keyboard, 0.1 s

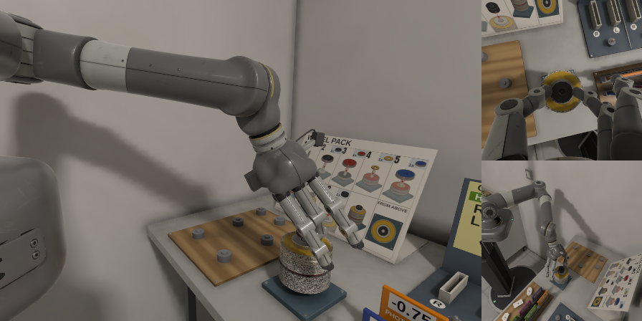R 126 231 488, 42 89 16, 36 0 -93, 37, tips 0 -30 176, 30 97 176, 0 30 178, -30 94 176. Base. Camera 374, 0 21 98, 100 -1 0

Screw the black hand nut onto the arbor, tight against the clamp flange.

> f1 k1 q1 j2 z4 thumb 0 -2 0 middle 0 2 0
